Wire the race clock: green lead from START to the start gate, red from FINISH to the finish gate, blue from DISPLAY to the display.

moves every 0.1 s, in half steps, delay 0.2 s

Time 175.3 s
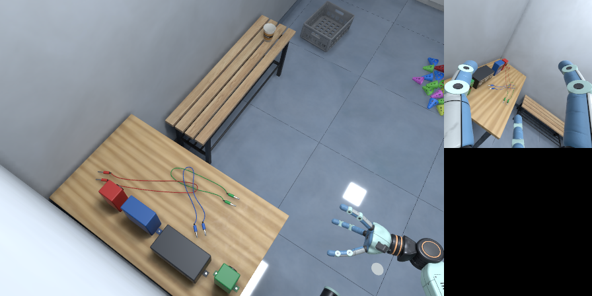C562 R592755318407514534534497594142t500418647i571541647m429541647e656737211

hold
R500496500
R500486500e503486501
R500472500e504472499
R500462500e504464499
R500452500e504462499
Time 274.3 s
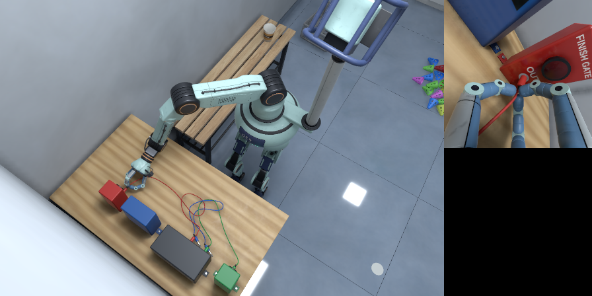C562 R396870392447534422419453534013t500485632i512507632m488508632e466771449

Ri501500500
Rt500498500i502501500m498501500
R501500504
R503500510t500497500i503502500m497501500
R508498512
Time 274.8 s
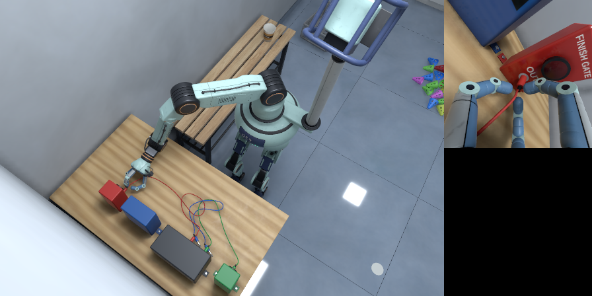C562 R396870392448534422418453534023t500481633i516510633m483510633e466771450

R512492514500502500500
R517482514502506499500
R525474510503514495500
R538470504506528492500
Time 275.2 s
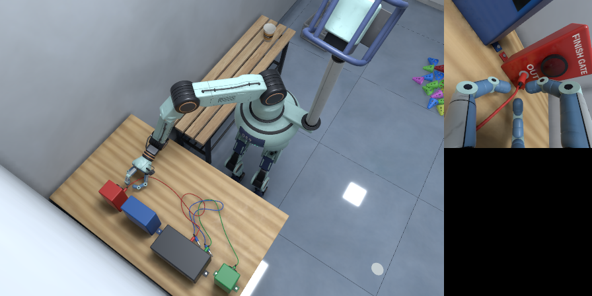C562 R398869395446535423419453535028t500478633i519511633m481511633e467768450

R557470496511536488500
R585470485515540487500
R605474478518540487500t500502500i499499500m501500500
R614480471521536487500t500505498i495497497m505497497
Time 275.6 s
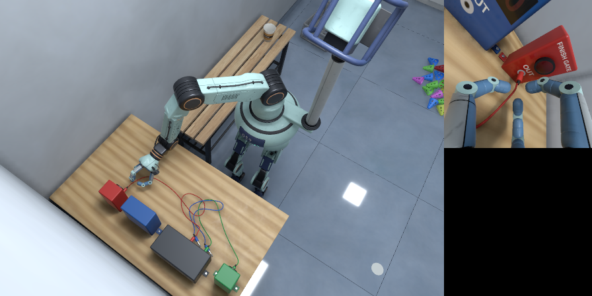C562 R408863396434543438425456550028t500478633i519511633m481511633e477751440

R618486465521530487500t500502500i498498500m502499500
R617492461518524487500t500504498i495497497m506497497
R615496459515520490500t500499501i500500501m500500501
R614500458514518488500t500504498i495497497m505497497
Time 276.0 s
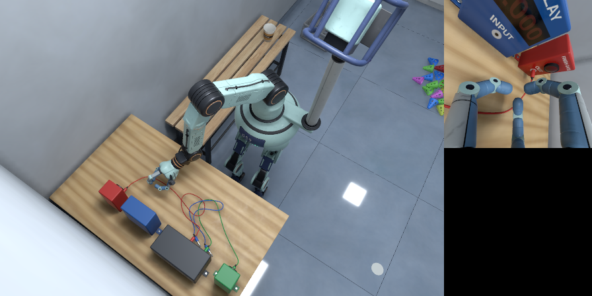C562 R432859391426556462435455561021t500481632i516509632m484509632e496738424

R615504456512516487500t500499500i501501501m499500501
R614506455510516487500t500504498i495497498m505497498
R611508455507520486500t500499501i501501501m499501501
R610512453504522483500t500503499i496498498m504498498
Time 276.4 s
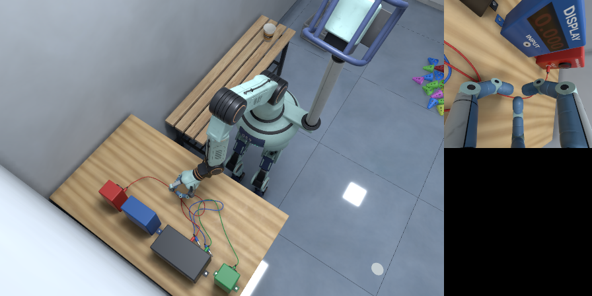C562 R457859383428565478439454564016t500483631i514508631m486508631e514734412

R609516452500526479500t500499502i503502502m497502502
R609520452496534474500i502501502
R599524455494540471500
R575526465490542469500
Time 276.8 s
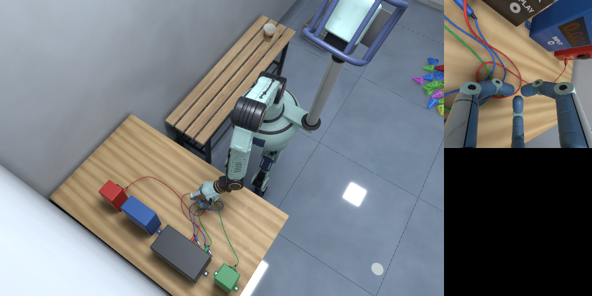C562 R481863374434575492446461574014t500484632i513507631m488507631e530734405

R550526473489540472500t500499500
R530524482494526481500
R518522490498514489500
R507514496499506493500
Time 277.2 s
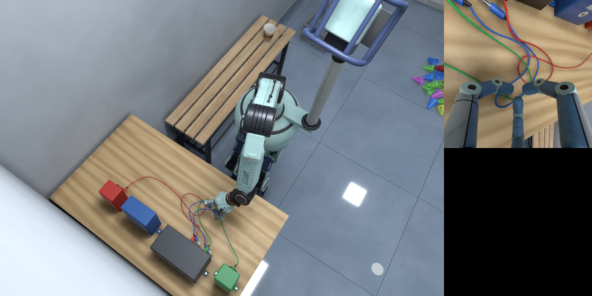C562 R497868368450586504464475590018t500483633i514508632m485509632e534737402

hold
hold
R500500500
hold
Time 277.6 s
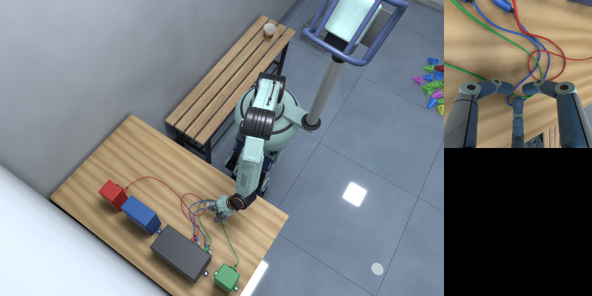C562 R498871367454588506467477591018t500483632i514508632m485509632e533738401

hold
R491496505505482506500
R475492514508462512500
R445488528508446509500
R419488540507438502500
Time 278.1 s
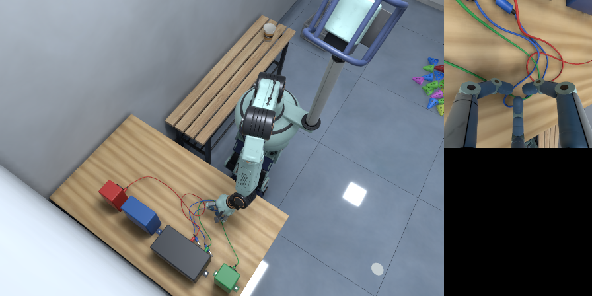C562 R496870368449586502455472585018t500483632i514508632m485509632e533737402

R416492543501444492500
R429496537498454483500
R454498523500466482500
R476500512500478484500
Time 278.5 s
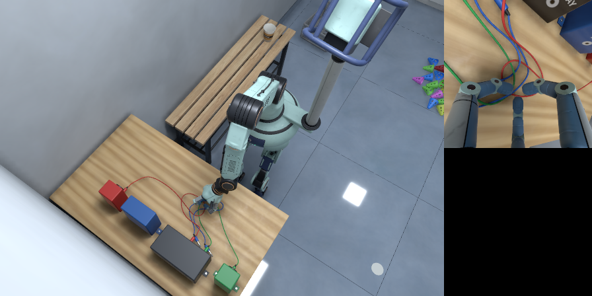C562 R479868376457589483424474559018t500483633i514508632m485509632e518731412

R490500503
R496500501499496498500
hold
hold
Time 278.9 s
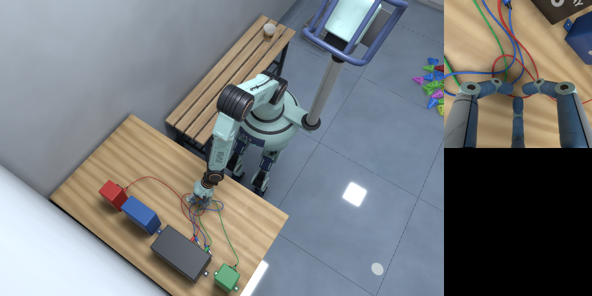C562 R476868377465591479416480551018t500483633i514508632m485509632e514730416

hold
R492516499
R482534500
R478538495
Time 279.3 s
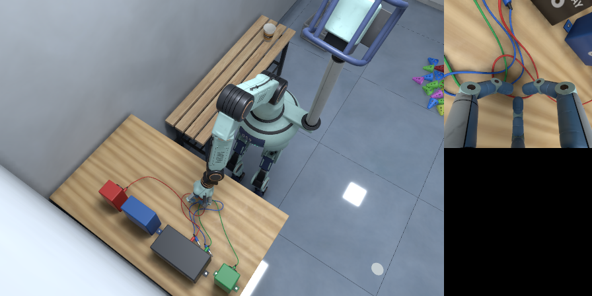C562 R475870377465591479416480551018t500483633i514508632m485509632e513731416

R481536490
R488532492
R495526497
R497520500
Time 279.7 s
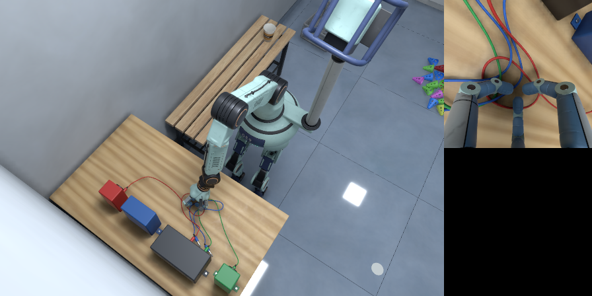C562 R471878376465591479416480551018t500483633i514508632m485509632e508739412

R500516500
R500510500
R500508500t500505501i496498501m504498501
R498508501t500504501
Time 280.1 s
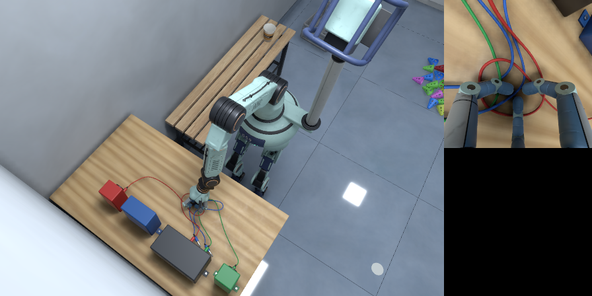C562 R471881375465591478416480551018t500483632i514508632m485509632e507741411

R498510501t500504501i496498500m503497501
Rt500499500i495497499m504497500
Rt500498500i495497499m504497500
R497510503i496497500m504497500
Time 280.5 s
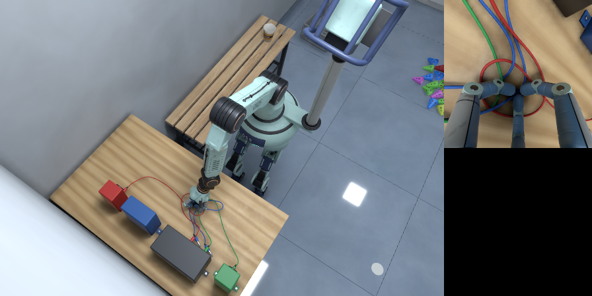C562 R472881375466591478416481551009t500486632i510506633m490506632e507741411

Ri496497500m504497500
Ri496498500m504497500
Ri495498499m504497500
Ri495498499m504497500
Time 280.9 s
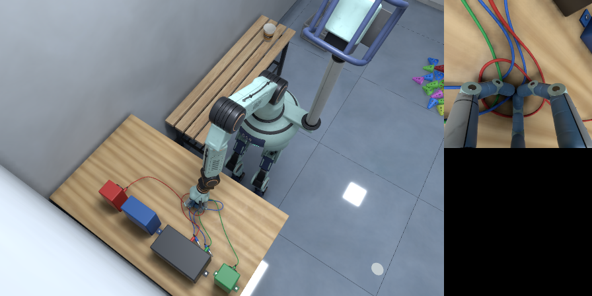C562 R471881375466591478416481551003t500485631i506503633m494503633e507742411

R498508501i494498499m505497500
R498504501t500500501i497500498m502500499
R500496500t500503499i494498495m505498496
R500486500t500506498i491497493m508497494
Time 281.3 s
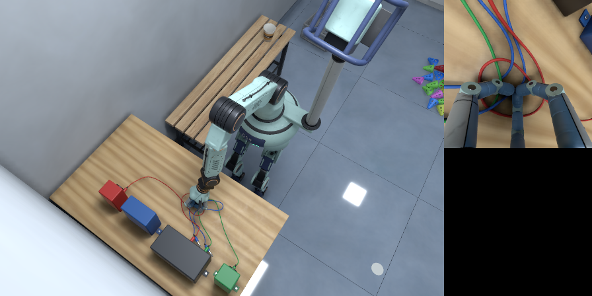C562 R471881376466591478416480551002t500484632i506501635m495502634e507741411

R500476500t500506497i489496492m509496493
R500466500t500504498
R500464500m510497494
R500478500
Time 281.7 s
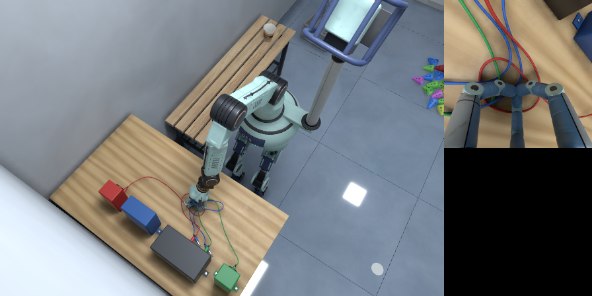C562 R471876376465591479416480551000t500488631i506500633m495501633e509737413

Ri490497493m509497494
hold
R500496497500498503500i491498494m508498494
R503482492499492517500t500499500i498502496m501502497
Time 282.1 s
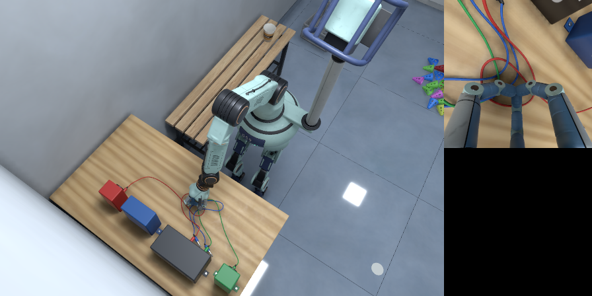C562 R471873376465591479416480551000t500488631i506500633m495500633e510735414

R509470479496484529500t500493502i509508499m491507499
R517470459492476536500t500490502i514510500m485510500
R519474439485470541500i513509501
R520484425477470541500
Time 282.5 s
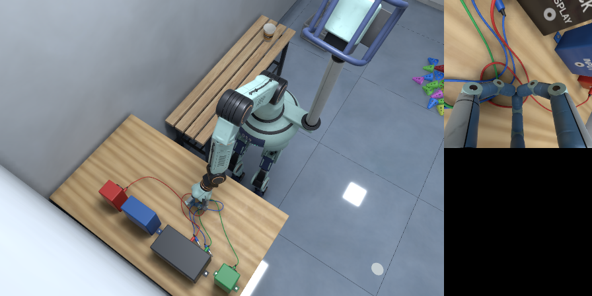C562 R473867370452582471416466542013t500483632i512506632m488506632e515734412

R522494418469470534500m497502500
R518506416464472528500i501501500
R513514420461474523500
R507522431462476517500i499500500m501500500
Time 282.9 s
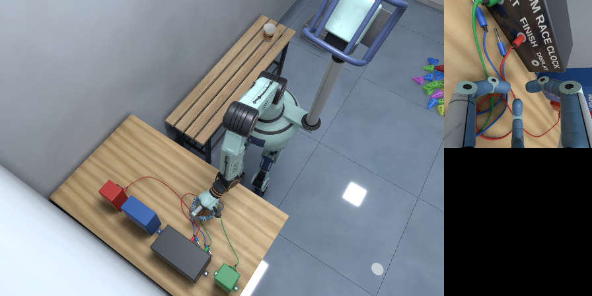C562 R477865352442559444419452533029t500478633i520511633m480511632e518743404

R500526448464482513500
R493530464472488508500
R492526478483492504500
R495514491
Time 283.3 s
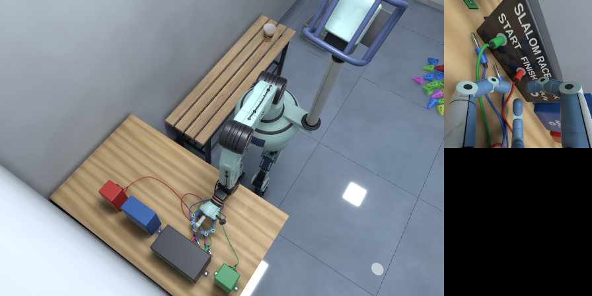C562 R478869339447537424419453534028t500478633i519511633m481511632e514760397

hold
R498502501
hold
hold
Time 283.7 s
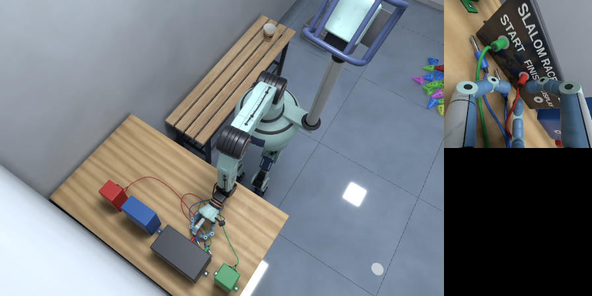C562 R478871338448534422418453534028t500478633i519511633m481511632e513764397

Rt500502500i498499500m502499501
Rt500509500i492495500m508496501
Rt500502499i497498498m503499499
Rt500504500i495497500m505497500
Rt500503500i495497500m505497500
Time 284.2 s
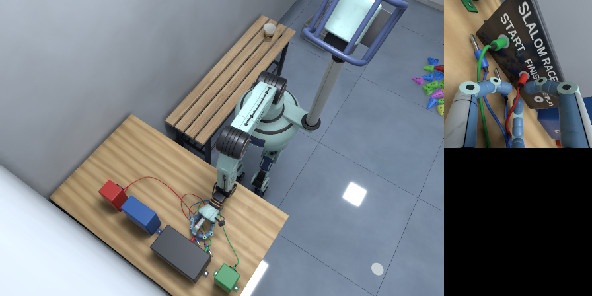C562 R478871338448534422418453534017t500484633i515508633m486508633e513764397

Rt500503500i496498500m504498500
Rt500504500i496498500m504498500
Rt500500499i498499499m502499499
Rt500502499i497498498m503498498
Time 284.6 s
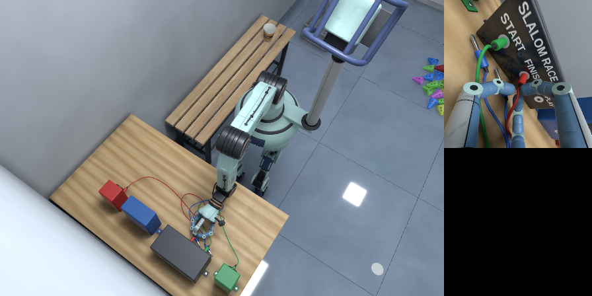C562 R478871338448534422418453534008t500487632i510506633m490506633e513764397

Rt500499500i499500500m501499500
Rt500502500i498499499m502498499
Ri498499499m502499499
hold
R503500503502500499500t500500501i500500501m500501500
R507498508503500497500t500501500i498499499m502499500
R513494515506500498500
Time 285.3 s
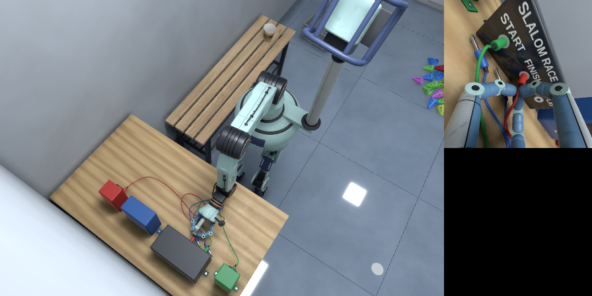C562 R478871338448535422418453534004t500488632i509505632m493504631e513763397

R518488524509500495500t500502499i497498498m502499499
R526482530513504491500
R534478537516508489500m501499499
R544476542520510486500t500501499i499499499
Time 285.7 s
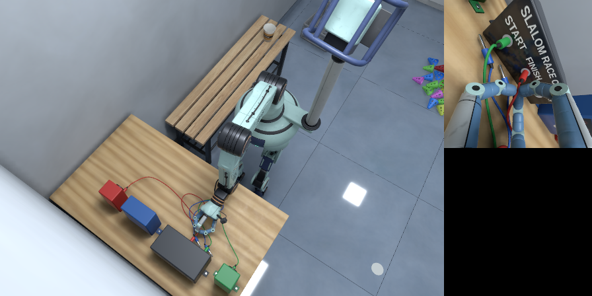C562 R481869343449542425417454532003t500489633i508505632m494504632e515756398

R548478543521512482500i499500500m501499499
R549480542521514482500t500500501i502501501m498501501
R551486541521514482500t500500501
R538492528515512487500
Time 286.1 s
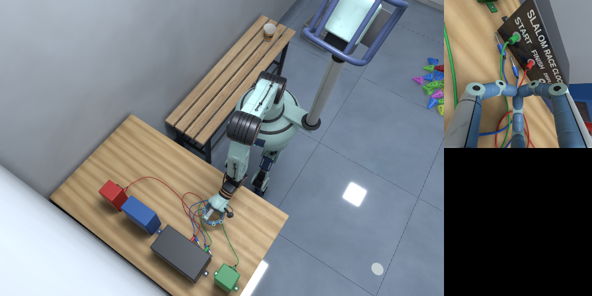C562 R491865353449559437414460532002t500490632i507504632m493504632e524742402

Rm499501500
R503500500
hold
R497500503t500496500i504503500m496502500
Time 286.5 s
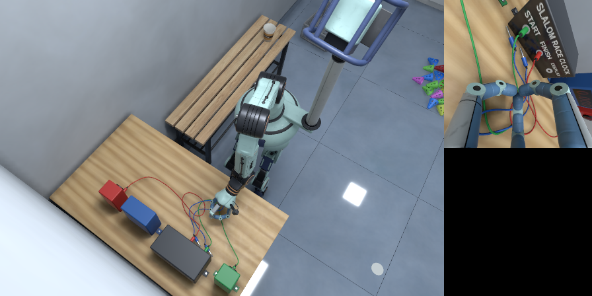C562 R496864357449565444414462534005t500489633i509505632m491505633e528737403

R483498514508508501500t500484500i514509500m485508500
R466494531518518503500t500478503i524514508m476514508
R448496550523526502500t500478508i522513510m478513510
R431500564523532499500t500485508m486508508
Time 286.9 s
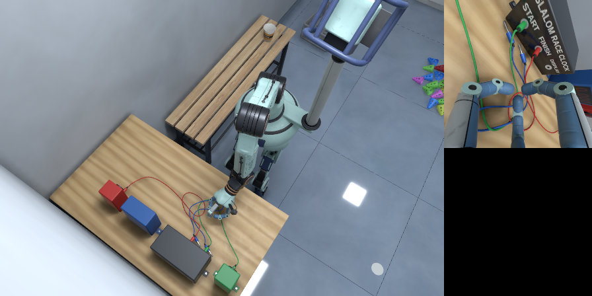C562 R492863360445568452417459537031t500476634i520512634m480512634e528735405

R422506572520534496500i506503503
R421508573516534494500m498501500
R419512572512536490500
R419516572512538487500
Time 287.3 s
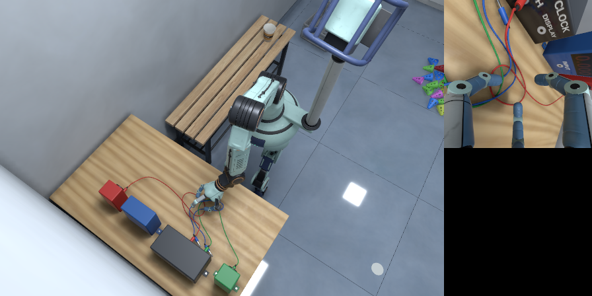C562 R476865376438575477426454550062t500461642i534520642m466520642e521733409

R431520561508534485500t500499500
R451524544505528485500
R472524526505518490500
R489520509
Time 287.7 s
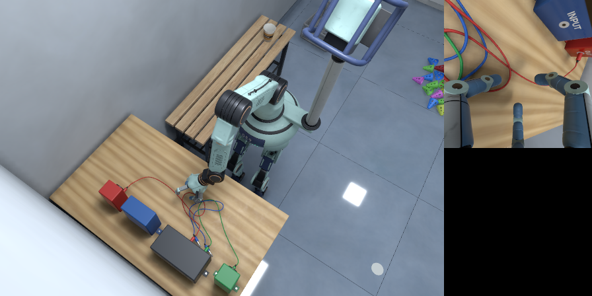C562 R461869390444583497436458564063t500461642i534520642m465520642e510735414

R498516501500502500500
R501514502
R500512500
R500512500
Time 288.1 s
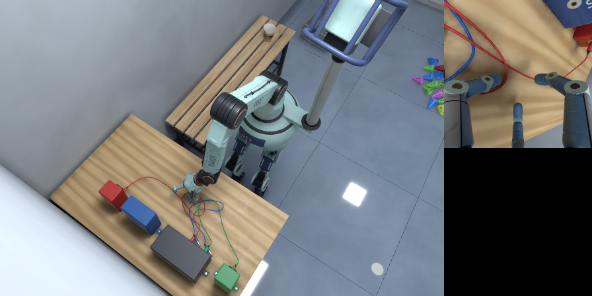C562 R459873391445584500437459566064t500460642i534520642m465520642e508738413

R502510499
R500510500
R491506508t500499500
R481504521
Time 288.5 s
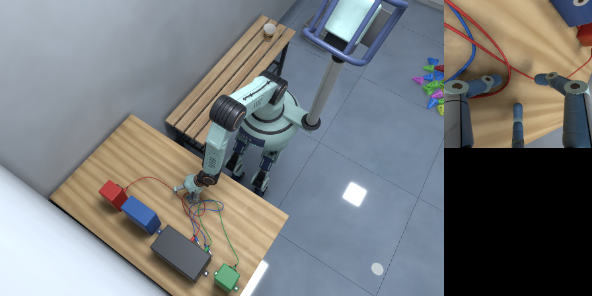C562 R460875391445583500437459566063t500462641i534520642m465520642e508740412

R483504538
R495504552500504500500t500497501
R516504555
R533504548503504500500
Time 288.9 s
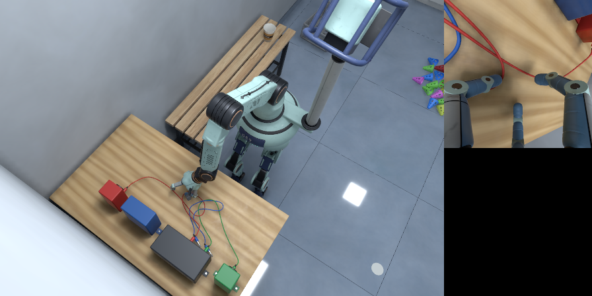C562 R457875398445584500438460567063t500462641i534520642m465520642e504739415

R547504536503504500500
R556504526503504500500t500496502
R561504519503504500500
R563504512503504500500
